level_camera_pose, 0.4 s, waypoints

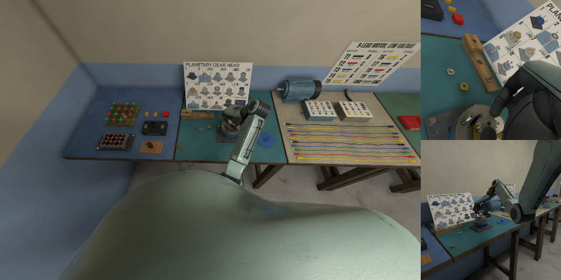R 110 711 522, 0 100 2, -61 -2 80, 9, tips 23 35 129, 24 73 131, 8 54 76, -14 52 67. Base. Camera 1712, 0 86 51, 100 0 0
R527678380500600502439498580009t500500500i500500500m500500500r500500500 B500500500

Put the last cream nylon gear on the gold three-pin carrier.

R527678381500600502439498580000t500509496i501490495
